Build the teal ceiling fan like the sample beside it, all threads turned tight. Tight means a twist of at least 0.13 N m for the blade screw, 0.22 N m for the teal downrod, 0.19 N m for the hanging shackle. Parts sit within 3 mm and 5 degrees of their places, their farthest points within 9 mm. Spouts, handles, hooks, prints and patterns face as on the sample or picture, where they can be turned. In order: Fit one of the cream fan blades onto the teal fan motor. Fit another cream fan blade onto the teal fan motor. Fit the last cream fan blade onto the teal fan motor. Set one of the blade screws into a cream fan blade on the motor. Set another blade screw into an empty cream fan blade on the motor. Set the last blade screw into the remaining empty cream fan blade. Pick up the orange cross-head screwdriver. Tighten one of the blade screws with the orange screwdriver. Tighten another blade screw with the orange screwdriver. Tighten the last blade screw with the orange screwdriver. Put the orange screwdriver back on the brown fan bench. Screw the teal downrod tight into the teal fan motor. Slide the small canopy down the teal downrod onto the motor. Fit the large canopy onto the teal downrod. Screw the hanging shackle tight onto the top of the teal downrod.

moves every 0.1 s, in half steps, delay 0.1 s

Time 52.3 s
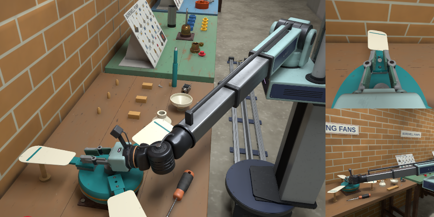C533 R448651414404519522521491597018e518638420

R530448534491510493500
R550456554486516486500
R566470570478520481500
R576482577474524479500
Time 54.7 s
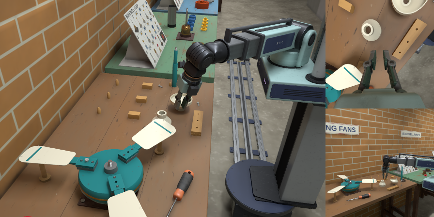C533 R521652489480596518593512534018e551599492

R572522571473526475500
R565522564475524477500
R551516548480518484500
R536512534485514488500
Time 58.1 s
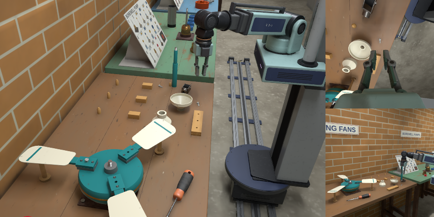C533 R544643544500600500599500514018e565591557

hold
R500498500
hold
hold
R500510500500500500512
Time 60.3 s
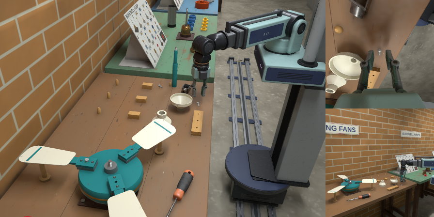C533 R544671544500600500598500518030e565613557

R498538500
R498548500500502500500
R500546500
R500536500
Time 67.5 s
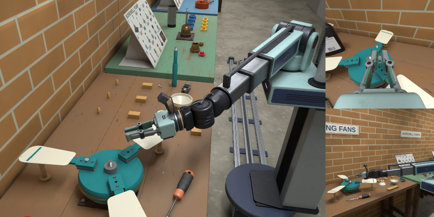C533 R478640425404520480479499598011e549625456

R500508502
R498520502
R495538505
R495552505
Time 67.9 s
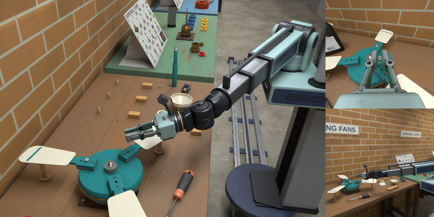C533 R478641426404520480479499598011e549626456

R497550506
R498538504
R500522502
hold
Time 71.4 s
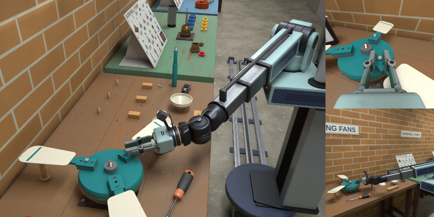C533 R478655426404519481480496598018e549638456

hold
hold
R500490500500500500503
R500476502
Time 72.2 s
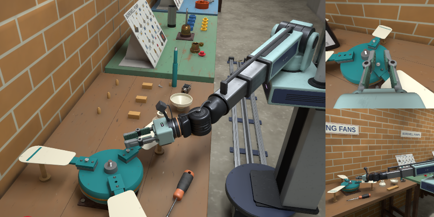C533 R477646428404521481480497598021e548632457

R478466614493514473500
R480478628492516469500
R485488637492518467500
R488496640492518467500
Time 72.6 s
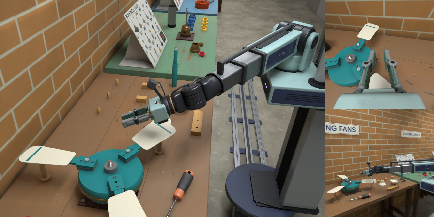C533 R473641447407535488488503599021e545620469

R494502640492518467500
R498504641492518467500
R505506640492518465500
R507508640492518465500
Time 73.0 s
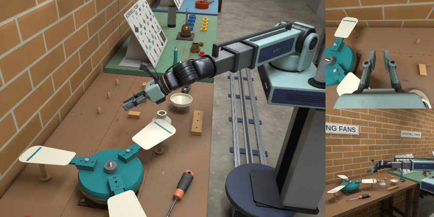C533 R472641472415552495500509600021e541611487

R511512638492518465500
R515514639492518467500
R519514637492520467500
R523516638492520467500
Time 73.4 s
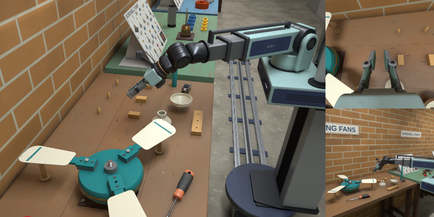C533 R474643496427569500512513598021e538605505

R525516636492518465500
R527518636492518465500
R531520637492518465500
R533522635492518465500
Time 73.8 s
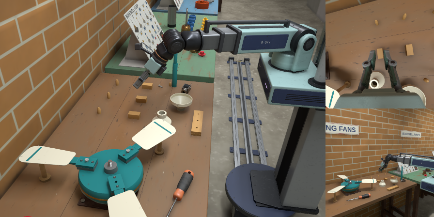C533 R478645519443582504526514596021e535601523

R538524634494518465500
R538526632494518467500
R542528630492518467500
R544530631492518467500
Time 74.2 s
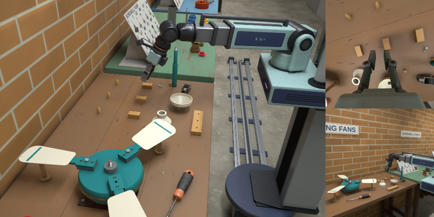C533 R485650542461592505538512592021e532599541

R546534629492518465500
R547540625492518465500
R549548621492518465500
R550554613494518467500
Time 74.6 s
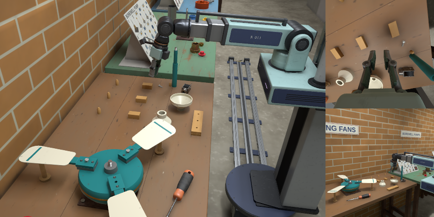C533 R492656564481598503549508587021e529601560

R544562596496516469500
R537566575497512475500
R523560545498508484500
R511546522
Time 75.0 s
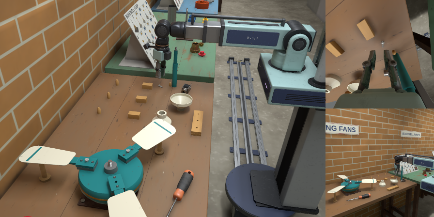C533 R500666580498600500558501582021e526608576

R503526506
hold
hold
hold
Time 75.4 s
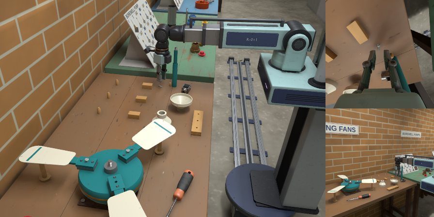C533 R501671582500600500558500581021e526613578

R500508498500504500500
R498520498500506500500
R496536498500506500500
R496546498500506500500
R498544498
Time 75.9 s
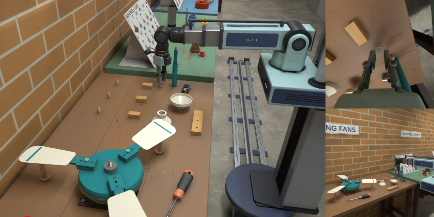C533 R501674581500600500561500580021e525616578

R500536498
hold
R500510500
hold
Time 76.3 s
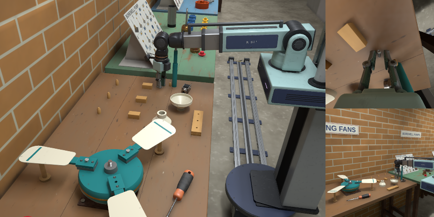C533 R500680581500600500562500579021e525621578

hold
hold
R500500500500500500479
hold
hold
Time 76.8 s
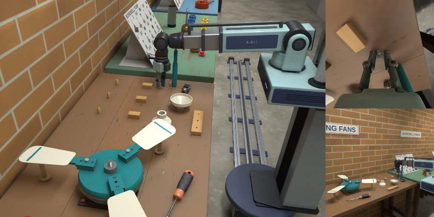C533 R500681581500600500562500579021e525621578

hold
R500500500
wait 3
R500490500
R500478498
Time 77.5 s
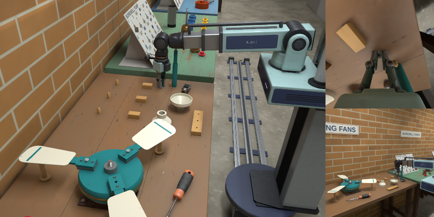C533 R500681581500600500562500579011e525621578

R503468492
R506466487
R506486483
R508512483
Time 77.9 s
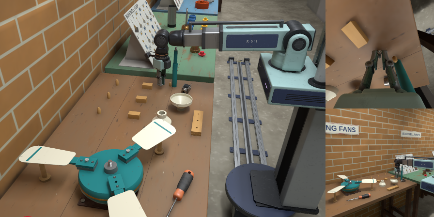C533 R501676580500600500562500579011e526618577

R506530487
R503532492
R500522498
hold
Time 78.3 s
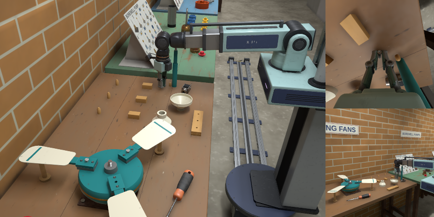C533 R502679578500600500562500579011e527620575

R500504500
hold
hold
R500500500500500500513
hold
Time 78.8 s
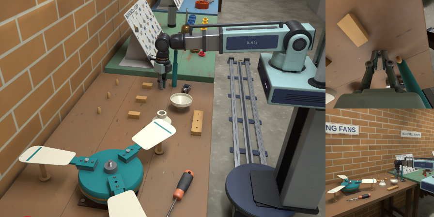C533 R502681578500600500562500579011e526621575

hold
hold
hold
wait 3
R493500505500502500506
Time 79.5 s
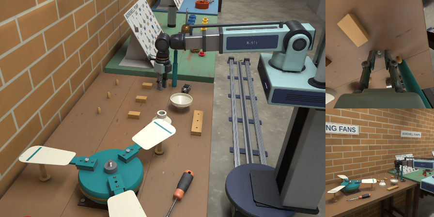C533 R502681578500600500562500579024e526621575

R487500510
R482498514500504500500
R482498514500504500500
R487500510
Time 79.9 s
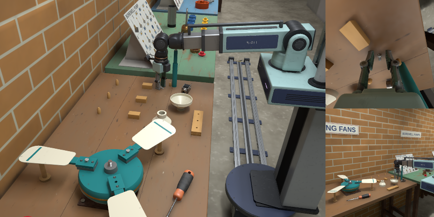C533 R500681579500600500563500578030e525621576

hold
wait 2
R500500500500500500470
hold
hold
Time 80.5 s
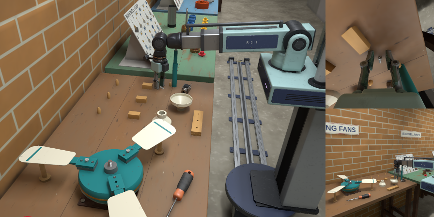C533 R498681580500600500564500577030e523621577

hold
hold
hold
hold
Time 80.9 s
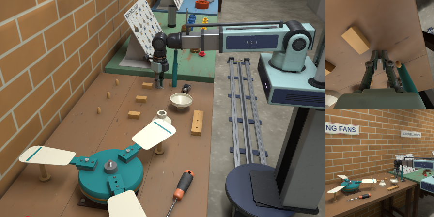C533 R498681580500600500564500577011e523621577

hold
R500488500
R500474498
R499450492500498502500
R497430479501496506500
R492414455502492514500
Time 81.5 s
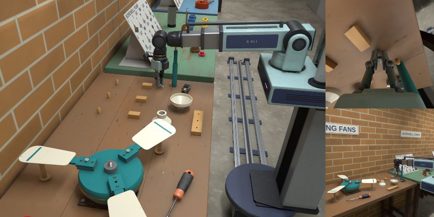C533 R498677580500600500564500577011e523618577

R489410430503488521500
R486416405503486525500
R483428391505484527500
R483438381504482529500
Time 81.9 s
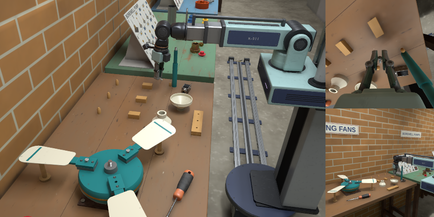C533 R496662570489599502559505581011e527606567

R482448375504482529500
R482454371504482531500
R480460370504482531500
R480464369504482531500
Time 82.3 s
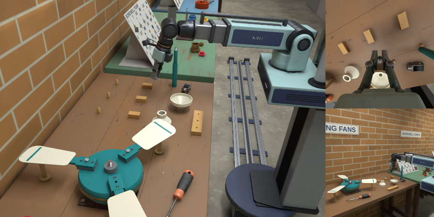C533 R493652549473596503549511587011e534600550

R480468369502482529500
R481470367502482529500
R481472367504482529500
R481474367504482529500
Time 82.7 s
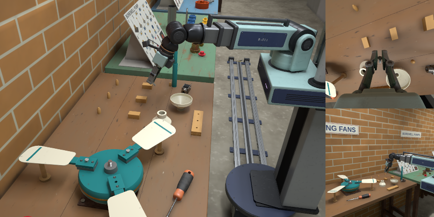C533 R490646526456590502537516592011e539598532

R481476367504482529500
R481478367504482529500
R481480365504482531500
R483482365504482531500
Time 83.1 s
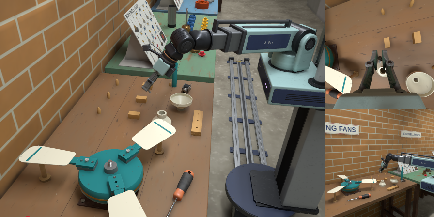C533 R487642503442581499524518595011e542598514

R483484365504482531500
R483486365504480529500
R481486365504480529500
R481488365504482529500
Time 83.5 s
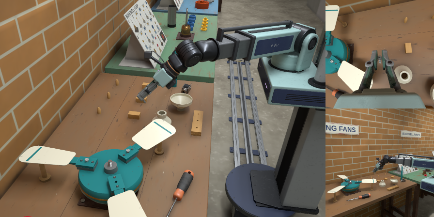C533 R483639480428569495511518598011e545601497

R481490365504482529500
R481490363504482529500
R481492363504482529500
R483494363504482529500
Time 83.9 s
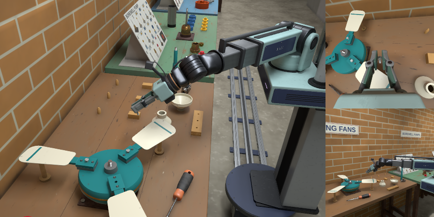C533 R480637457418557489497516599011e546606479

R483496363504482529500
R483500363504480529500
R483504365504480529500
R483506365504482531500
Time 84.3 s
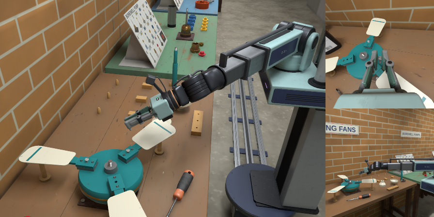C533 R477636433412543481485511598011e545612462

R483512365504482529500
R483520367504482529500
R485530375505484525500
R488544400503486521500
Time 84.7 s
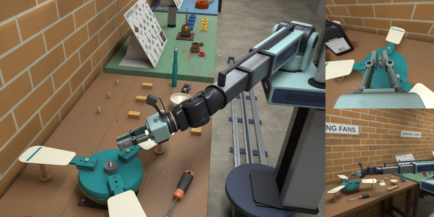C533 R474638410408528473473505596011e543621444

R493554429
R495552461501494506500
R498540484500498502500
R501524496
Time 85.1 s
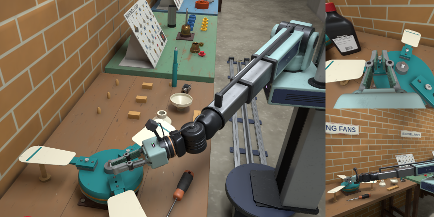C533 R472646396408519467467500594011e540632434

hold
R500504500500500500500
hold
hold
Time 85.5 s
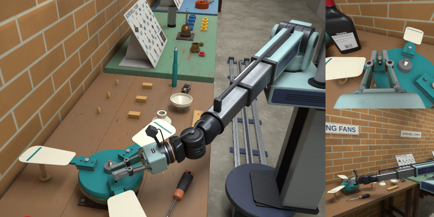C533 R472649395408519467466501594011e540635433

R500504500
R502510502502500502500
R502514502
R502514500
R500512500
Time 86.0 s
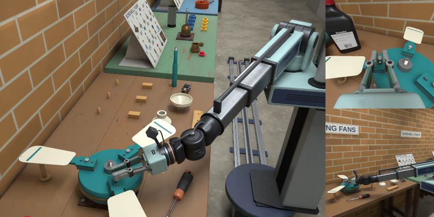C533 R472651395407518467466500594011e540636433

R500512500
hold
hold
hold
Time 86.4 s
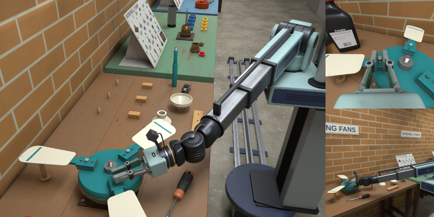C533 R472653395407518467466499594011e540638433

hold
R500502500
R500506500
R500508500
R500508500
R500506500
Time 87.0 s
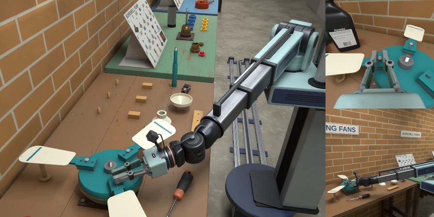C533 R472654395407518467466499594011e540639433

hold
R500502500
hold
hold
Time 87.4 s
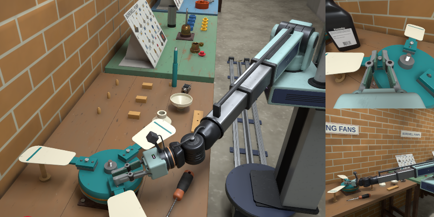C533 R472654395407518467466500594011e540639433

R500500500502500500500
hold
R500500500500500500510
R500500500500500500507
hold
